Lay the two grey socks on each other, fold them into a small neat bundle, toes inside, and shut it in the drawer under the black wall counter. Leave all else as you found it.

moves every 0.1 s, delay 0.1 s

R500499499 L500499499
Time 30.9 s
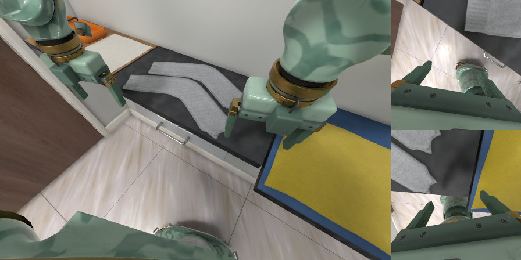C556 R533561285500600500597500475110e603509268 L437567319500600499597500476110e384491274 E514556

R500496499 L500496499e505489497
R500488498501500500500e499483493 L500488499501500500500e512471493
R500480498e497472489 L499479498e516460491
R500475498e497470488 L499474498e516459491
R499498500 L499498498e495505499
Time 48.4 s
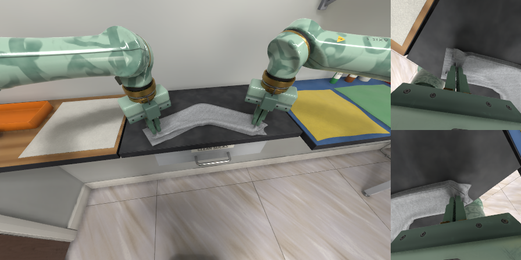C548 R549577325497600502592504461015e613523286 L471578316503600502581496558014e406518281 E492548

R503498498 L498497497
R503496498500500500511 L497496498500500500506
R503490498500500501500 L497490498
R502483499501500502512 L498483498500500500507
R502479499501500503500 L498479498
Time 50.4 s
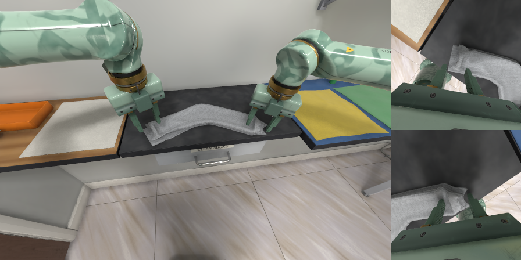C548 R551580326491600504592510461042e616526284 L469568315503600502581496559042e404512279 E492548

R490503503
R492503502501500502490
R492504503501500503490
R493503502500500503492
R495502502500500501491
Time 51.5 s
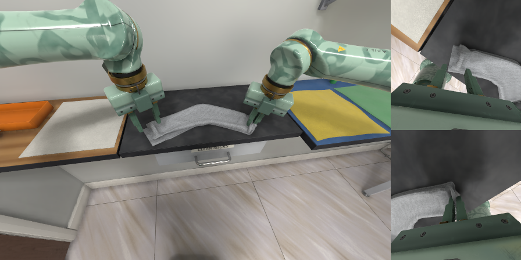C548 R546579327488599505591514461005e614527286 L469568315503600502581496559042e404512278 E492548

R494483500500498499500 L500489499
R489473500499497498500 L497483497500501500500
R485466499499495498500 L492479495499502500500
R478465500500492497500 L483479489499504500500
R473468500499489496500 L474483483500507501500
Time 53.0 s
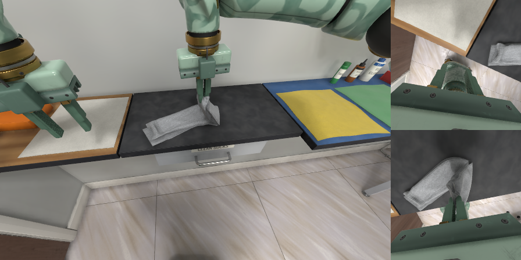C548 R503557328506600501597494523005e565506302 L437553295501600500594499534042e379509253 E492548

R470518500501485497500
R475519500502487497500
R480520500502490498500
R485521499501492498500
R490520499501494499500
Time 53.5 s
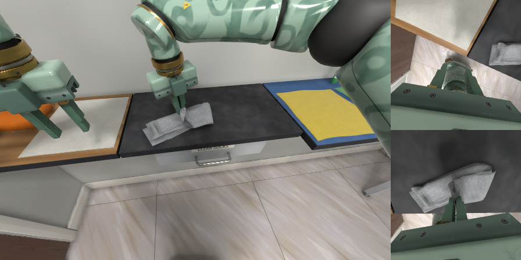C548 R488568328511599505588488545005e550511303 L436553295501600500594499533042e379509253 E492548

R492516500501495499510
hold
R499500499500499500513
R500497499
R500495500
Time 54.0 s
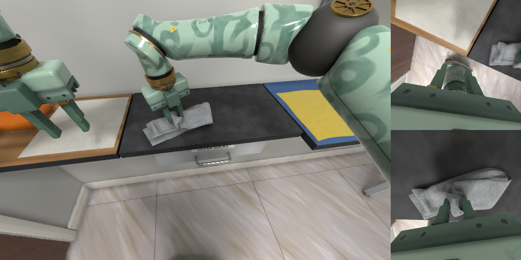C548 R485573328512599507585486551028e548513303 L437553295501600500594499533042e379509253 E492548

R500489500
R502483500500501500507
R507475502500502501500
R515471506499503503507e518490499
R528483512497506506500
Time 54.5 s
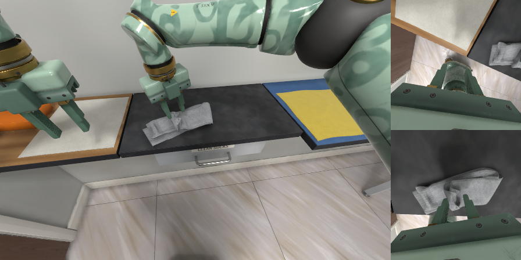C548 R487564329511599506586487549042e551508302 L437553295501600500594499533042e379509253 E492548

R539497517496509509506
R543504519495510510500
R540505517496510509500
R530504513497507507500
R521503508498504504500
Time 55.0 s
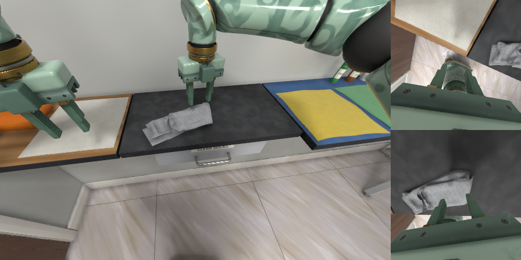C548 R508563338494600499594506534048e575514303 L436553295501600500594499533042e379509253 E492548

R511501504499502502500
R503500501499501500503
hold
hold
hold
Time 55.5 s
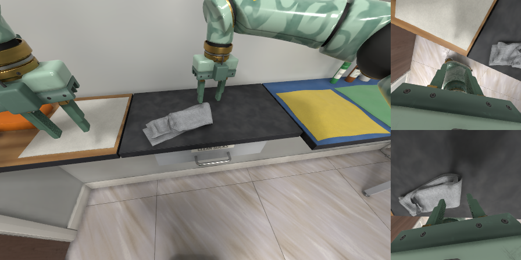C548 R512564340492600497594509532051e577515303 L436553295501600500594499533042e379509253 E492548

hold
R500505500500500501500
R499512500
R499519501500500502500
R499523501500500502500
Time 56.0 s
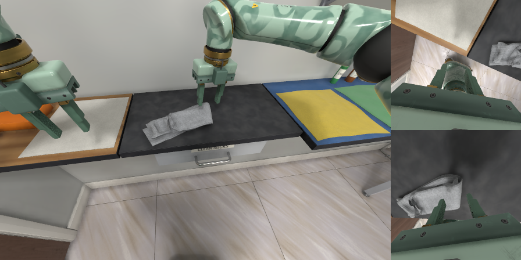C548 R511569340490599497594510532051e578518304 L436553295501600500594499533042e379509253 E492548

R500521500499500502500
R500518500
R500515500
R500512499
R498507498500500501500
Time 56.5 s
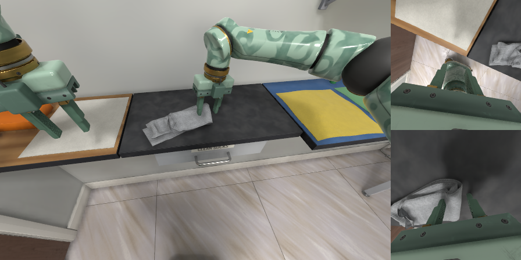C548 R511579341488599496594512531051e579524305 L436553295501600500594499533042e379509253 E492548

R495504497500500501487
R493504497499500501500
R494504498499500501486
R493504497499500502500
R494505497499500501490
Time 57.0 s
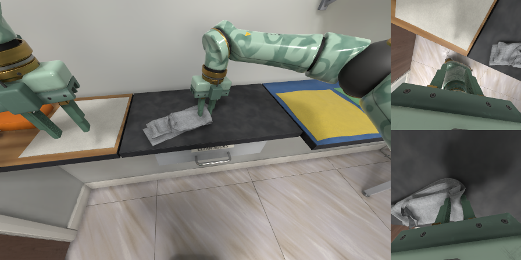C548 R508579340485599495594516531024e578525305 L436553295501600500594499533042e379510253 E492548

R493505497500500501490
R494506497500500501492
R496505497499500500493
R498503498499500500495
R498503498499499500495
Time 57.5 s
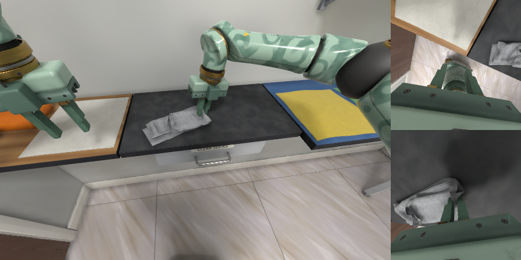C548 R506578339483598495593518531007e577525305 L436553295501600500594499533042e379510253 E492548

hold
R499504498500500499500
hold
hold
R497496497
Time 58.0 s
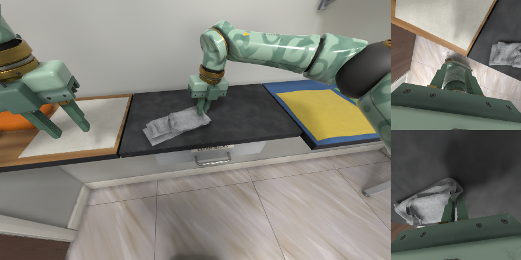C548 R506578339484599495593517531007e577525305 L436553295501600500594499533042e379509253 E492548

R494487496500499498500
R491477494501498497500
R488469492501498496500
R482469490502497495500
R476473488502496494500
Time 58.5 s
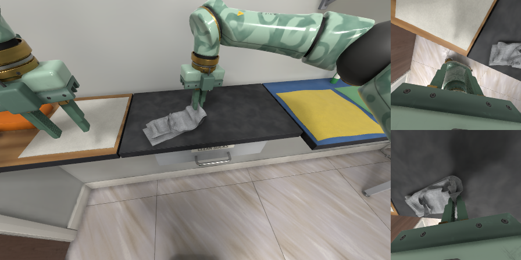C548 R500566336490599496593511535007e570516305 L436553295501600500594500533042e379509253 E492548

R472478485502495494500
R470483483503494494500
R469489483503494494500
R468495483503495494500
R469503483503495494500
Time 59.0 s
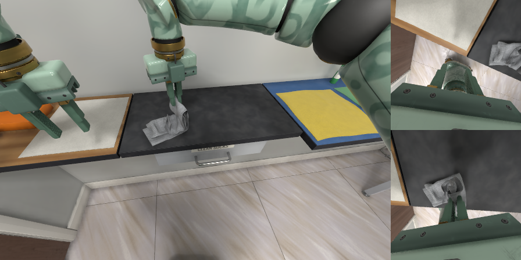C548 R483559327502600501590498544007e550508302 L436553295501600500594500533042e379509253 E492548

R470508483503495495500
R472511485503495495500
R475514487503495495500
R481517489503496496500
R487518492503497497500
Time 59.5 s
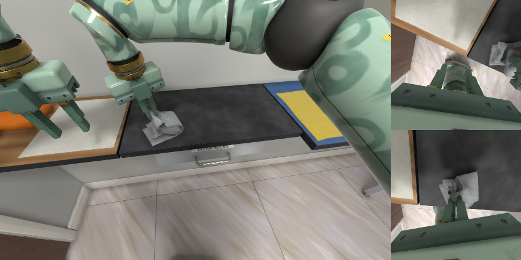C548 R469566320512599506585487551007e532509297 L437553295501600500594499533042e379509253 E492548

R492518495502498497500
R494515496502498498507
hold
R500500499501500500521
R501497500e501502501
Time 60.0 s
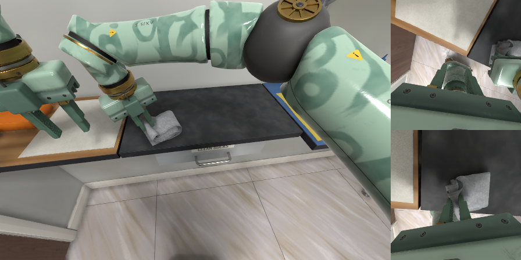C548 R466572318515598510583483553028e528512296 L436553295501600500594499533042e379509253 E492548

R500496500
R500490500
R501483499500500500505
R504475497501503501500 L502499500500502500500
R509472494503507503500 L504499502500505500508
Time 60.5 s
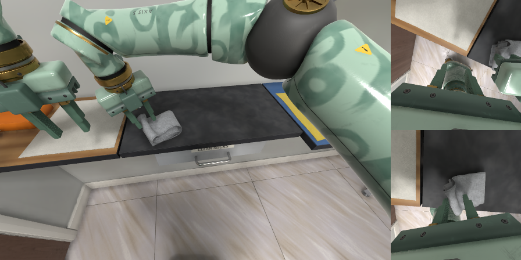C548 R467565318514598510584483551033e529509296 L437553296501600499595499532042e379510254 E492548

R520481488507515507500 L509499506501510501500
R530493481511523511500 L513500509501515501507
R535500479512528512500 L515500510500517500500
R536503478512529513500e545504510 L515500510500517500507
R536504478513529513500e539506507 L514500510500517500500
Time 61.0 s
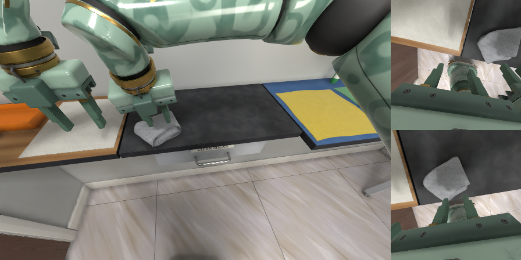C548 R482560309503596527599495509033e552505301 L443553300500600500600500506064e384510261 E492548

R537504479513530513500e533504504 L515499511500518500507
R536505480513530513500e525502501 L516500511500518500500
R535510482513529512500e516504501 L516502512500518500508
R531515486513529512500 L518502514501519500500
R527522490512529513500 L520505515500520500509
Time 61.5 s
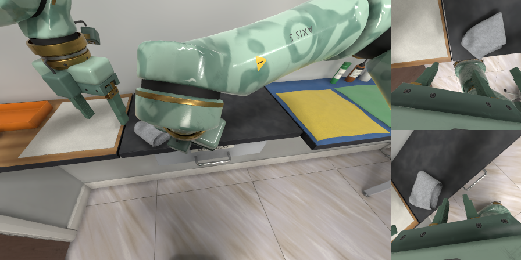C548 R501565299501586550587523457033e565507302 L452554307500600500596500471079e392513270 E492548

R522530496512529513500e490508503 L523507517500521500500
R518537501513530512500e478503502 L525509518501521500509
R515540504513530512500e468504500 L525509519501521500500
R513541505513529513500e462507498 L526509519500521500509
R513542505513528513500e462511499 L526510519500521500500
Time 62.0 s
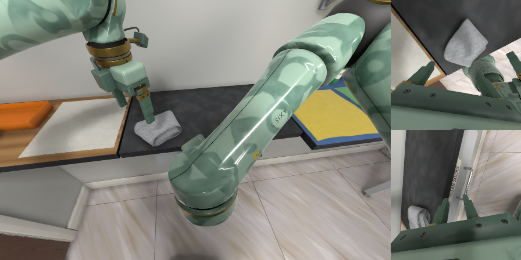C548 R511586300515573566544555429033e552511303 L466558317500600499576500435106e406520281 E492548

R512539505512526512500e463516497 L525509518501520499504
R510531503509521509500e471515497 L519507514501515499500
R507521501506514507500e482511498 L513505510501510500500
R503511500503507504500e491506499 L507502505501506500500
hold
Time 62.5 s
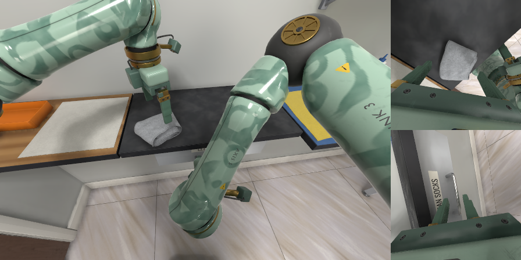C548 R515601302527565570511571430033e538517302 L475562324500600499557499418110e416526287 E492548

hold
R500499499500500500500
L500501499
R501501501 L498505496
R501503503e499499499 L497511492
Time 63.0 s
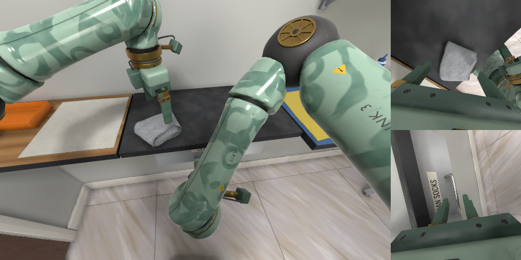C548 R515601302528566570510571430033e538517302 L474563324501600500557500418110e415527287 E492548

R501504504e497497498 L496518491
R502505504e498498499 L496523491
R502505505 L498526494
R502504505 L500526498
R502503503 L500522499e500520499
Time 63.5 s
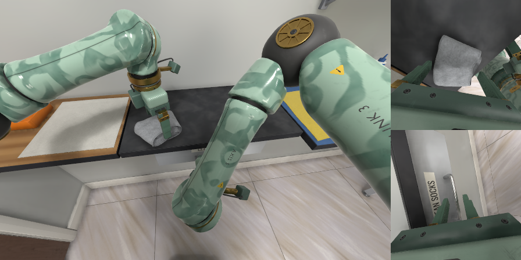C548 R516604305528565570510571430033e538517302 L473576321501600500557500418110e412536286 E492548

R501502502 L500517499e501517499
R501502502 L500511499
R501502502 L500506499500500500473
R501502503 L500503500
R502503503 L500503500500500501460
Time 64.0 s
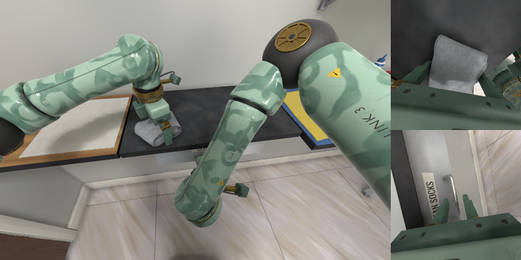C548 R517606307528565570510571430033e539518303 L473581321501600500557499418083e412541286 E492548

R502503503 L501503500500500500490
R501503504 L500502500500500500490
R501503504 L499502500500500501490
R502503504 L499502501500500500490
R502503504 L499502501501499500490
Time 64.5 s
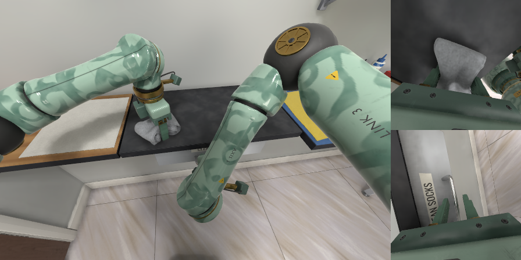C548 R518607309528565570510571430033e540520303 L473581321501600500557499418061e412541286 E492548

R501503504 L500501500500499500490
R501503504 L500501500500500501490
R502504503500500500478 L500499500500500500490
R501503502 L500492501500500500490
L500485500501500500490
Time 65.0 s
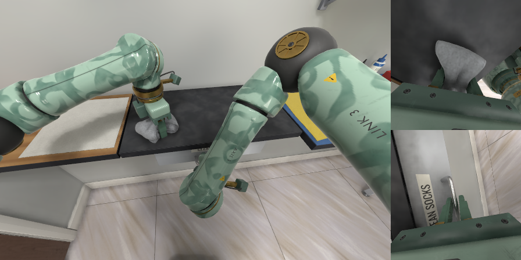C548 R519609311528565570510571430011e541521303 L473580321501600499557499418033e412540286 E492548

Re491490496 L500488499501500500490
Re477479488 L500495499500500500490
Re471475483 L500499500500500500490
Re470477480 L500499500500500500490
R501499499500500500488e473479480 L500498499500500500490
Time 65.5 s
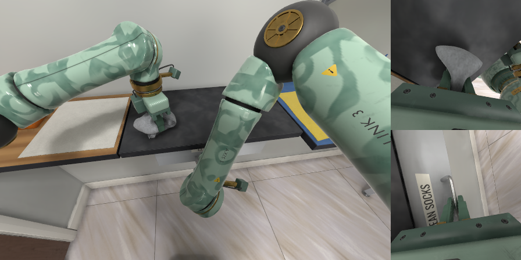C548 R518609311527565571510571430012e530511297 L473577321501600500557499418019e412537286 E492548

R501499497499500500500e479485483 L500488499500500500491
R502500493498500499500e489492491 L501475500500500500491
R503500486497500499500e494497495 L509472500500505500491
R504500479496500499500 L518475500500510500492
R504500476496500499500 L525484500501514501500
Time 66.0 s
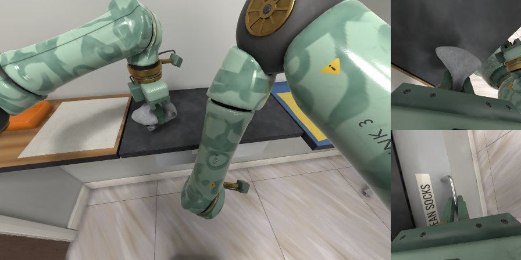C548 R519609307528567569510569428010e523507291 L477566321501600499551499414017e416529287 E492548

R505500476496500499500 L528493501501516500500
R504500477496500499500 L529496501500517500500
R505500477496500499500 L529497500500517500500e529506507
R504500478496500499500 L527497500501516500500
R504499481496500499500e496499497 L522498500501513500500
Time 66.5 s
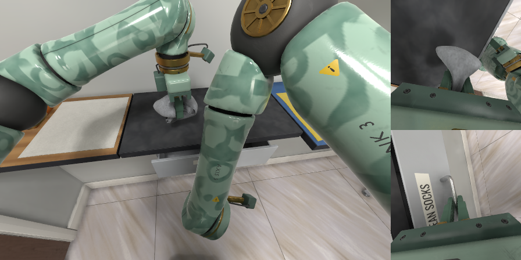C548 R520609297528571565511565425010e522507290 L492564322500600499522499402017e431530290 E492548

R503499487e496498497 L514499500501508500500
Re499500498 L505499499
hold
hold
L500498498500501500500
hold
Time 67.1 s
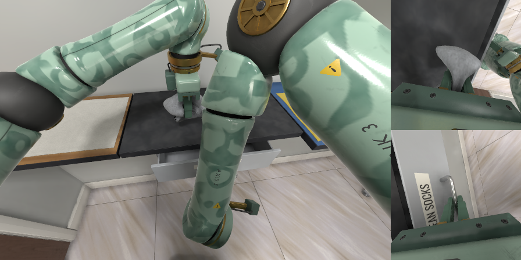C548 R521609295528572564511564424010e521506289 L495564322500600500516500401017e434531291 E492548

hold
hold
hold
hold
L501499499
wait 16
B498500500
B489500500
B474500500
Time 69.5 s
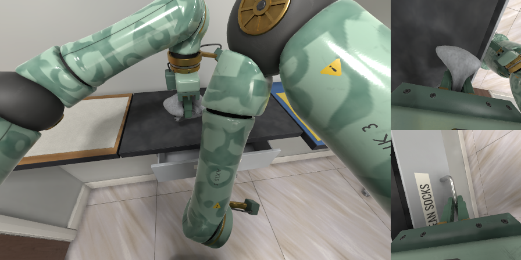C548 R521609295528572564511564424010e521506288 L495564322500600499515499401017e434530290 E492548

B460500500
B450500499
B446501498
B447501499
B455500500
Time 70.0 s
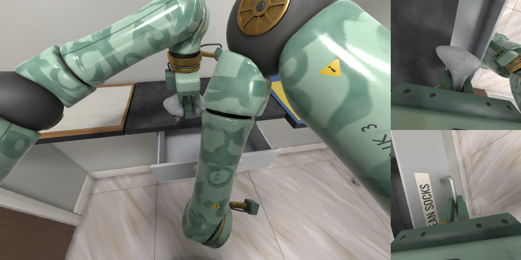C548 R521609295528572564511564424010e521506290 L495564322500600500515500401017e434531291 E492548

B466499500
B482499500
hold
hold
hold
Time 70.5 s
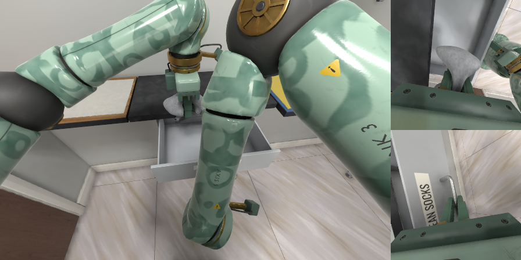C548 R521609294528572563511563423010e521506289 L495564322500600500515500401017e434531291 E492548

hold
R501499499500500500500
L500501499
L501509499
L501519499
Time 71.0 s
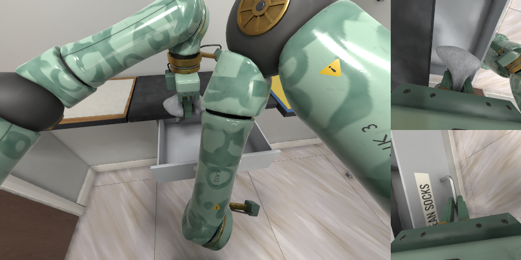C548 R520609294528572563511563423010e520506290 L495565322500600500515500401017e434532291 E492548

L501532499
L500543499
L500549499e500544496
L501550499
L501550499
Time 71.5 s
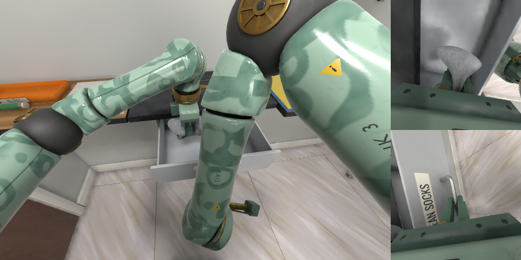C548 R520609294528572563511563423010e521506289 L496589322500600499515499401017e434551289 E492548

L500548499
L500539499
L500530499e504525491
L500523499
L500518499
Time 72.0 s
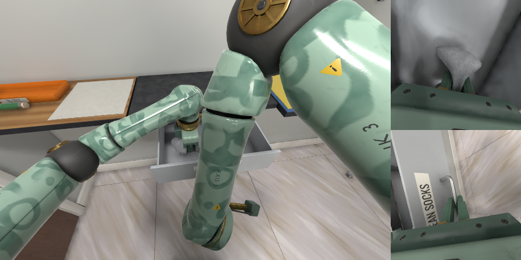C548 R520609294528572563511563423010e521506290 L495610322500600500516500401017e435567284 E492548

hold
L501500500500500500514
L501498500
L501496499500501500530
L500495499
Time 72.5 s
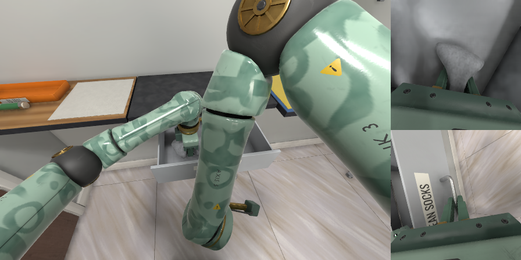C548 R520609294528572563511563423010e521506290 L496611322500600500515500401060e436568284 E492548

L500495499500500500532
L500494499
L500490500500500500514
L500480500
L500470500
